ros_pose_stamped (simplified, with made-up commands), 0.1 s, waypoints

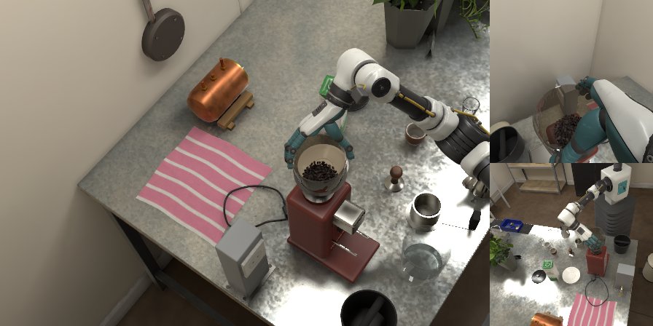R 435 -484 410, 0 57 -82, 100 0 0, 96, tips 16 -19 119, 21 117 115, 4 115 120, -13 113 118, -29 114 96. Camera 570 232 1629, 3 -52 -85, -99 13 -11
pose: {position: {x: 0.4346, y: -0.4842, z: 0.4104}, orientation: {x: -0.673, y: -0.676, z: -0.211, w: 0.213}}
gripper: {position: 0.0960}
thumb: {thumb_x: 0.0157, thumb_y: -0.0190, thumb_z: 0.1186}
index: {index_x: 0.0214, index_y: 0.1173, index_z: 0.1147}
middle: {middle_x: 0.0037, middle_y: 0.1152, middle_z: 0.1202}
ring: {ring_x: -0.0126, ring_y: 0.1135, ring_z: 0.1175}
little: {little_x: -0.0286, little_y: 0.1135, little_z: 0.0956}

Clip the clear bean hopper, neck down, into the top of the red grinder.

pose: {position: {x: 0.4396, y: -0.4827, z: 0.3991}, orientation: {x: -0.677, y: -0.672, z: -0.211, w: 0.214}}
thumb: {thumb_x: 0.0141, thumb_y: 0.0081, thumb_z: 0.1259}
index: {index_x: 0.0207, index_y: 0.0968, index_z: 0.1212}
middle: {middle_x: 0.0042, middle_y: 0.0945, middle_z: 0.1229}
ring: {ring_x: -0.0114, ring_y: 0.1105, ring_z: 0.1185}
little: {little_x: -0.0285, little_y: 0.1145, little_z: 0.0947}
